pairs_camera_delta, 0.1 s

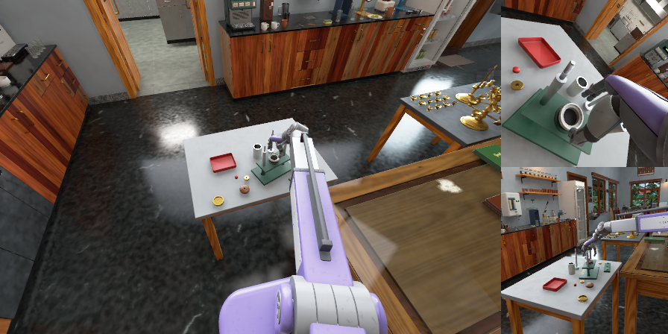R 128 -82 1087, 0 65 76, -56 -63 54, 67, tips 15 7 122, 24 89 123, 7 89 123, -9 32 78, -18 32 70. Base. Head -12 49. Camera 920, 0 -66 -75

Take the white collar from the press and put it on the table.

position x=+0 y=+21 z=+24 rotation rx=+0.1 ry=+0.1 rz=+0.0 grip=-7 thumb thumb_x=+0 thumb_y=+3 thumb_z=+0 index index_x=+0 index_y=-5 index_z=+0 middle middle_x=+0 middle_y=-4 middle_z=+0 ring ring_x=+0 ring_y=+0 ring_z=-1 little little_x=+0 little_y=+0 little_z=+1 | base forward=+0 left=+0 turn_left=+0.0
